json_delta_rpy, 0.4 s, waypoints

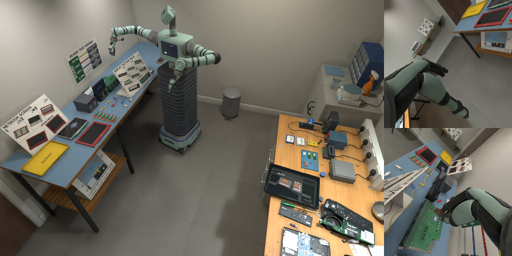R 303 -510 334, 0 0 -100, 100 2 0, 0, tips 12 34 104, 20 45 105, 5 45 105. L 475 343 345, 0 0 -100, -100 0 0, 81, tips 13 10 103, 18 -89 104, 3 -89 105. Base. Camera 1658 1326 1413, -59 -41 -70, -55 83 -2

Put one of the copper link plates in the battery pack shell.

{"right": {"position": {"x": 0.7, "y": 1.4, "z": 0.3}, "rotation": {"roll": 0.0, "pitch": 0.1, "yaw": 0.0}, "thumb": {"thumb_x": 0.3, "thumb_y": 5.0, "thumb_z": -1.7}, "index": {"index_x": -0.2, "index_y": -1.8, "index_z": -0.6}, "middle": {"middle_x": 0.2, "middle_y": -2.0, "middle_z": -1.0}}, "left": {"position": {"x": 0.9, "y": 1.5, "z": -0.7}}, "base": {"forward": -49.2, "left": 23.4, "turn_left": -4.9}}
